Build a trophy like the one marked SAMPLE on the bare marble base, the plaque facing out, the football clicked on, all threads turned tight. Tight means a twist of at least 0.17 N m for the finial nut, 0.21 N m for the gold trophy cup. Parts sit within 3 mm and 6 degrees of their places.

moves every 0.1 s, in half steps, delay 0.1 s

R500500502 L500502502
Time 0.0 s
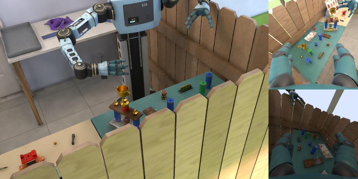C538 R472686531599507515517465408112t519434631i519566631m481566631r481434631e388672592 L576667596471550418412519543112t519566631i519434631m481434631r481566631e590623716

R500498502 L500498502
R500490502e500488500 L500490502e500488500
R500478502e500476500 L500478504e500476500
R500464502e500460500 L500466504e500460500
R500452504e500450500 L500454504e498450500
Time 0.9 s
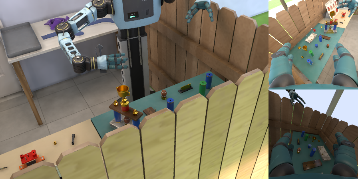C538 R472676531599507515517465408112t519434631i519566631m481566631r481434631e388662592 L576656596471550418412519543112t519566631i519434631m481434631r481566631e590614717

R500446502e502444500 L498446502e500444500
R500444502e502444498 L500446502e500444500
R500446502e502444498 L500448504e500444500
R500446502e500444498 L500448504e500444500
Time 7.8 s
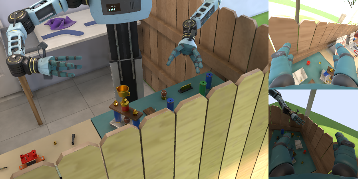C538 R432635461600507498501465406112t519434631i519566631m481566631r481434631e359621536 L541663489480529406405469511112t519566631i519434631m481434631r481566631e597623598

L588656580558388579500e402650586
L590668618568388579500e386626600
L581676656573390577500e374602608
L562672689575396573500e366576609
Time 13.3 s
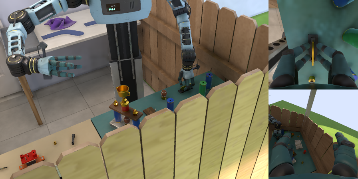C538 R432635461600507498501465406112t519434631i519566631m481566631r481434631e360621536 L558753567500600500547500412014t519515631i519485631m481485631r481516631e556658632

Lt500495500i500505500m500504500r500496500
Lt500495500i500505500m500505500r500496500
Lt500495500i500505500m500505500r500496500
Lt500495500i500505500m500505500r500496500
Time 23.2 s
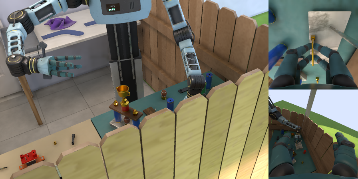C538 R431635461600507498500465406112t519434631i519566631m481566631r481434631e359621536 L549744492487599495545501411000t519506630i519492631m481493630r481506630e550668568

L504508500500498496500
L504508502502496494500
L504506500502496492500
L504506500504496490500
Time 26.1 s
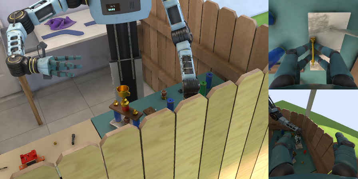C538 R431635461600507498500465406112t519434631i519566631m481566631r481434631e359621536 L548748491499600500545501411002t519508630i519490632m481490631r481509630e547667563

Lt500507500i500493499m500493499r500507500
Lt500505501i500495500m500495500
Li500498500m500498501r500503501
L500482502e498502506
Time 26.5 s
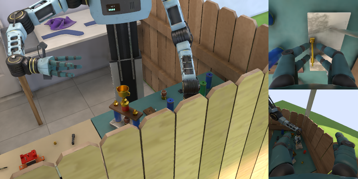C538 R432635461600507498501465406112t519434631i519566631m481566631r481434631e359621536 L548748491499600500545501411016t519515631i519484631m481484631r481515630e547667563

L500450502500498500500
L498414508500488500500
L494388518500474500500
L483388544500460500500
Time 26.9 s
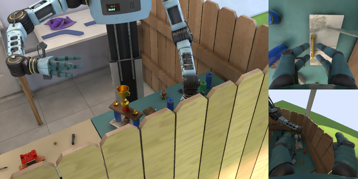C538 R432635460600507498501465406112t519434631i519566631m481566631r481434631e359621536 L548739491500600500548500412016t519516631i519483631m481484631r481516631e548668566

L467408577502448500500e491528576
L454440607502440500500e474534597
L444470625502432500500
L441488633502428500500
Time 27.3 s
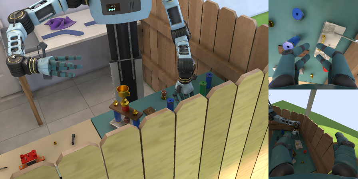C538 R432635461600507498501465406112t519434631i519566631m481566631r481434631e359621536 L543724503500600499570499429016t519516631i519483631m481484631r481516631e548672578

L439498635502426502500
L439502637502426502500e434506625
L439506637502428502500e428492629
L443518633502434500500e428480625
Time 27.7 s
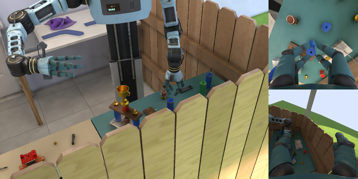C538 R432635461600507498501465406112t519434631i519566631m481566631r481434631e359621536 L532723525500600499593500463016t519516631i519483631m481484632r481516631e540676599

L446536623502442500500
L458556597502454500500
L475570558502470500500
L489566528502482500500
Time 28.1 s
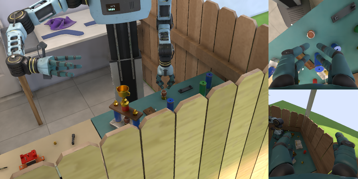C538 R431635461600507498501465406112t519434631i519566631m481566631r481434631e360621536 L524729543500600499600500494016t519516631i519483631m481484632r481516631e530672619

L498544510
hold
hold
hold
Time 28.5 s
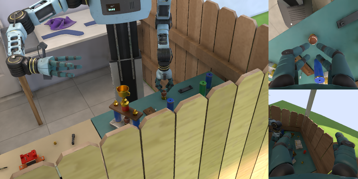C538 R432635460600507498501465406112t519434631i519566631m481566631r481434631e360621536 L523736545500600500600500499016t519516631i519483631m481484632r481516631e528671621

hold
hold
hold
L502512502500502502500t500506500i500495500m500495500r500506500
L500522504t500515500i500486500m500485500r500515500
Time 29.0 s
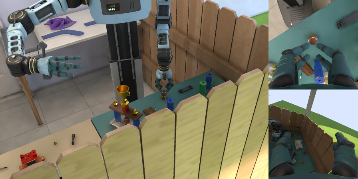C538 R431635461600507498500465406112t519434631i519566631m481566631r481434631e360621536 L523736545500600500600500499016t519516631i519483631m481484632r481516631e528671621

L500534504
L500540504i500490500
L502542502
L502540502i500498500e494502492
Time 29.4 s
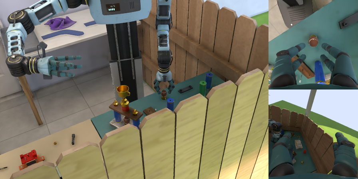C538 R432635461600507498500465406112t519434631i519566631m481566631r481434631e359621536 L523740546500600500600500498043t519530631i519471631m481470632r481530632e528671621

L502536502
L500530502
hold
hold
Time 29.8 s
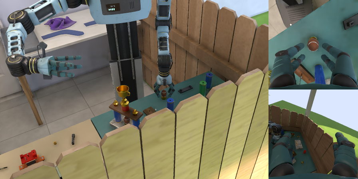C538 R432635461600507498500465406112t519434631i519566631m481566631r481434631e360621536 L523746546500600500600500498045t519531631i519469631m481469632r481531631e528672619

L502504502
hold
hold
Lt500488500i500512500m500513500r500488500
hold
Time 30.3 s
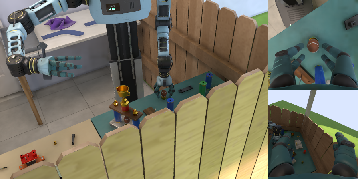C538 R431635461600507498500465406112t519434631i519566631m481566631r481434631e360621536 L523747546500600500600500498045t519531631i519469631m481469632r481531631e528672619

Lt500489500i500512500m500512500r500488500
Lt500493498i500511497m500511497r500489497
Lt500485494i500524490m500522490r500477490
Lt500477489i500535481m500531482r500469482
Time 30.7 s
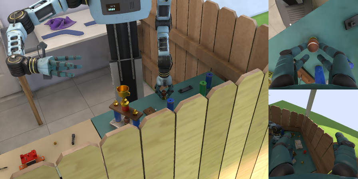C538 R432635461600507498500465406112t519434631i519566631m481566631r481434631e360621536 L523747546500600500600500498026t519521632i519478632m481483631r481518631e528672619

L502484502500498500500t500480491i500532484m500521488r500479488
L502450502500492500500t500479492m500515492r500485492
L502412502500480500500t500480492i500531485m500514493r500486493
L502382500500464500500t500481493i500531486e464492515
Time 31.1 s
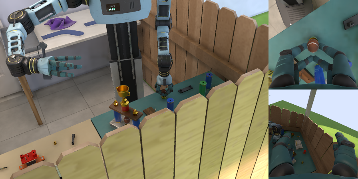C538 R432635461600507498501465406112t519434631i519566631m481566631r481434631e360621536 L523744546500600500600500499023t519519630i519479631m481495626r481505626e528671620

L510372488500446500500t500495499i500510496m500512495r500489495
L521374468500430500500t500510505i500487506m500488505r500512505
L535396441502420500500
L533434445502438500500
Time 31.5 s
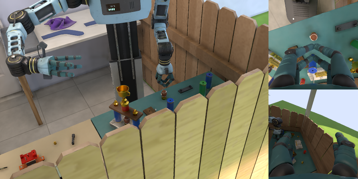C538 R431635461600507498500465406112t519434631i519566631m481566631r481434631e360621536 L524724544500600499597501525000t519509628i519495627m481493628r481507627e521671620

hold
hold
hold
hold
